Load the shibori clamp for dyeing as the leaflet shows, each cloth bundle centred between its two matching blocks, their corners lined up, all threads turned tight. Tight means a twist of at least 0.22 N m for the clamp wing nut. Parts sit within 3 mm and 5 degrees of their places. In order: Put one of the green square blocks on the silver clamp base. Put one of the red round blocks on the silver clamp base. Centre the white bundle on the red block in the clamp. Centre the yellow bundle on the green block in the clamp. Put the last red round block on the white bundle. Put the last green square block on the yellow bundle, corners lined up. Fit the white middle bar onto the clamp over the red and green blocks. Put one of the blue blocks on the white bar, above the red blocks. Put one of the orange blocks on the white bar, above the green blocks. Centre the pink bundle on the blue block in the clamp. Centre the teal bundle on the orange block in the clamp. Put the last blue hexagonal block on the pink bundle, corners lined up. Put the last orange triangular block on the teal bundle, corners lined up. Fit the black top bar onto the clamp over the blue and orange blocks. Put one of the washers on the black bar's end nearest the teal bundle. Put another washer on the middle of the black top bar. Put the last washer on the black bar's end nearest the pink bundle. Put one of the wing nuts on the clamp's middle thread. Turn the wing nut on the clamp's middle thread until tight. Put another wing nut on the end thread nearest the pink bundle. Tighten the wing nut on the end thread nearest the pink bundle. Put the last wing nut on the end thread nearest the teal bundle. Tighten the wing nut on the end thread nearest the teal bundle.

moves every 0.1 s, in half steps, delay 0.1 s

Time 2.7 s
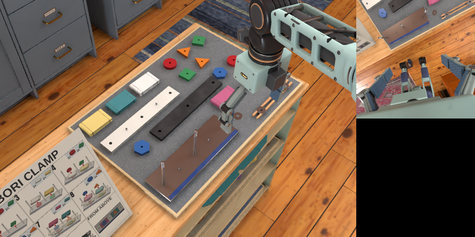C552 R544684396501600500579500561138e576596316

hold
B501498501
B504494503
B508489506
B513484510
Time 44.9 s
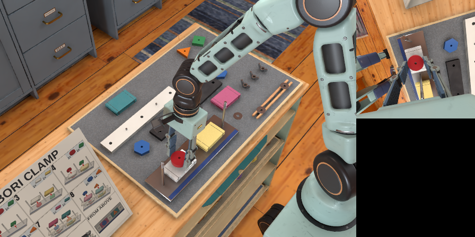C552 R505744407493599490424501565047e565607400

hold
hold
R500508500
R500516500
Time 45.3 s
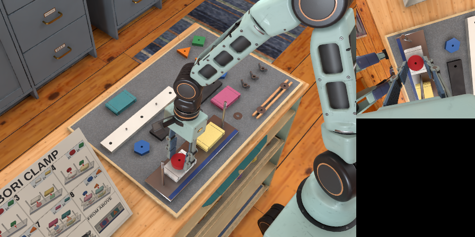C552 R505745407492599491425500566047e564607400

R498512499
hold
hold
hold
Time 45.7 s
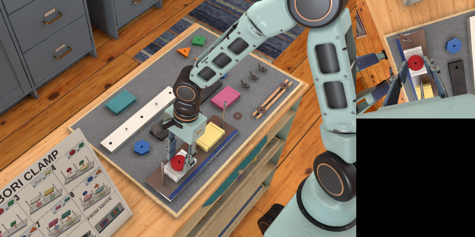C552 R505747407492599491425500566047e563608401

R502500501500500500515
hold
hold
hold
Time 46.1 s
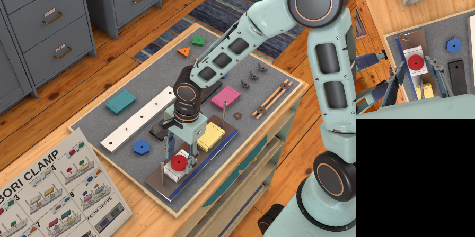C552 R505747407492599491425500566062e563608401

R500486500
R499458502
R500428500
R500406500
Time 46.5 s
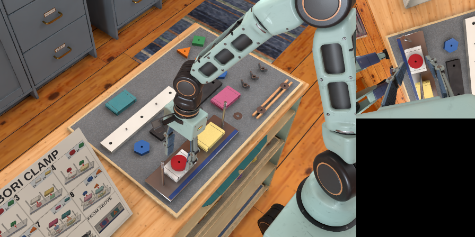C552 R505741407492599491425500566062e566606399

R498394499
R500390500
R500420500
R500472500
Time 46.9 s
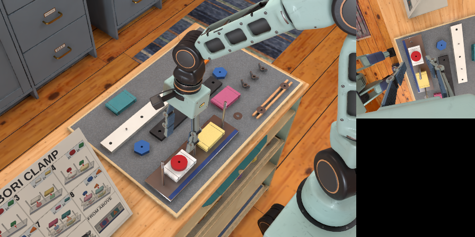C552 R505719407492599492425499566062e576599386

R498504499
hold
hold
hold
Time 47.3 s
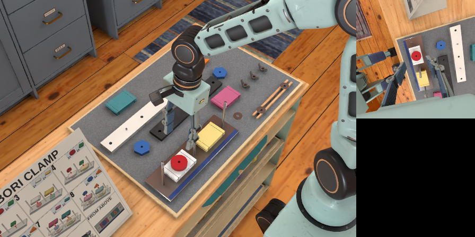C552 R505718407492599491425500566062e577598384

hold
B500498500
B500492500
B500484500
B501476500
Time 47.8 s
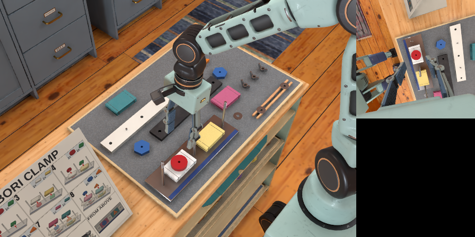C552 R506718408492599491425500566062e577598385

B501471500
B501471500
B500473500
R500500500 B500479500
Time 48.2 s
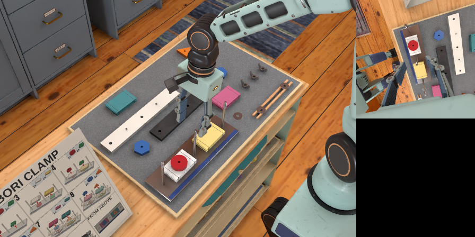C552 R514718418492599491425500566062e585598394

B500486500
hold
hold
hold
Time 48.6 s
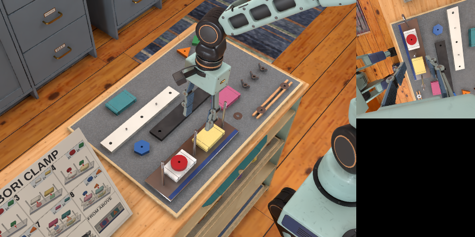C552 R517718422492599491425500566062e589598399

hold
hold
hold
R501474504500500500494
R500452515502498501500
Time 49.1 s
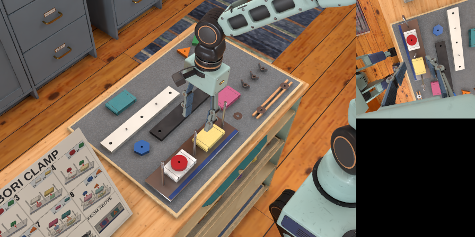C552 R517718421492599491425500566062e589598399

R501468552504494499500
R504502593507490498500
R505526612507488496500
R504532609509488496500
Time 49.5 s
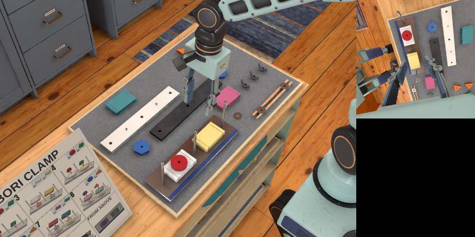C552 R517712432493600494422499562056e589599400

R504532607511488497500
R504532607511488497500
R504534607511488497500
R504536607509488496500
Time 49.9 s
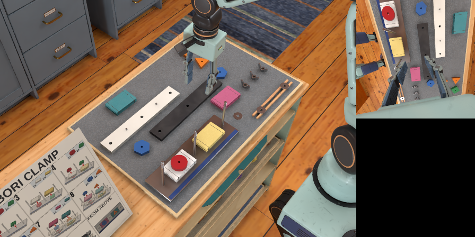C552 R518719456496600499416497555056e585605415

R506534610511488497500
R504534607511488497500
R504534609511488497500
R504534609509488496500
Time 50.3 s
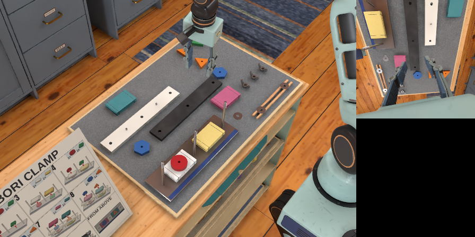C552 R520726479499600505412497547056e582614429

R506534610512488495500
R504534609512488495500
R502534607509488496500
R502534607509488496500
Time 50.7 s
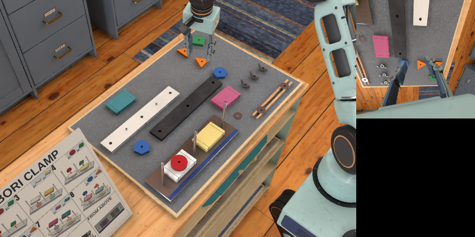C552 R521734503502599512408498538056e578627441

R506534608512488495500
R504534609512488495500
R502536609510488495500
R501538602509488496500
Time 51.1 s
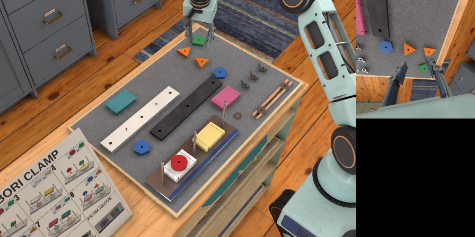C552 R522741526505598518405499530056e573644451

R502542578509490496500
R502538551507494498500
R497524524
hold
